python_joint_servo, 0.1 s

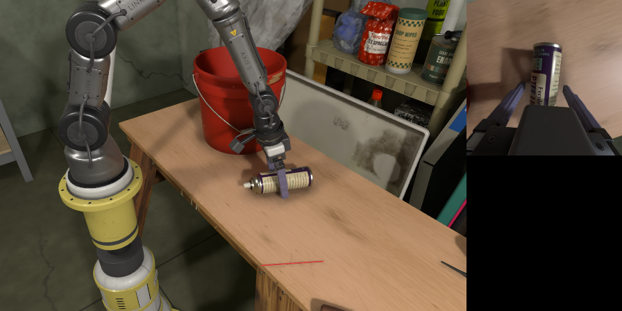R joints -10 16 35 104 2 11 -4, 407 74 41, 22 5 -97, 21 -98 0, 80. Camera 279 -621 615, 2 82 -58, 100 -2 1
arm.servo_j([-0.176, 0.287, 0.616, 1.819, 0.032, 0.193, -0.063])
arm.gripper.move(0.080)

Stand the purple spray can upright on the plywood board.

arm.gripper.move(0.040)
